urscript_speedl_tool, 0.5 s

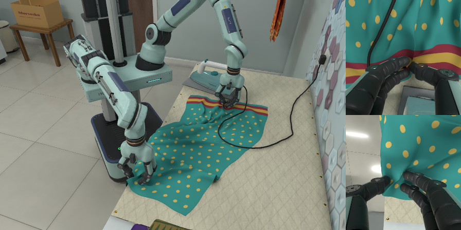R -120 761 600, 2 100 -3, 97 -2 -25, 23, tips 0 -40 177, 15 8 179, -15 3 178. L 279 764 1062, 1 100 0, -95 1 32, 0, tips 0 21 173, 15 5 174, -15 4 174. Camera 1492, 0 62 79, 100 1 0

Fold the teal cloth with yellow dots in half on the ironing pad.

speedl(in_tool([-0.001, -0.001, 0.000, 0.00, 0.00, 0.00]), a=5) # right
rq_move(255) # right
set_thumb([0.000, 0.055, -0.017]) # right
set_index([0.000, -0.033, -0.021]) # right
set_middle([0.000, -0.041, -0.022]) # right
speedl(in_tool([0.001, 0.001, 0.000, 0.00, 0.00, 0.00]), a=5) # left
rq_move(255) # left
set_thumb([0.000, -0.002, 0.000]) # left
set_index([0.000, 0.000, 0.000]) # left
set_middle([0.000, 0.000, 0.000]) # left
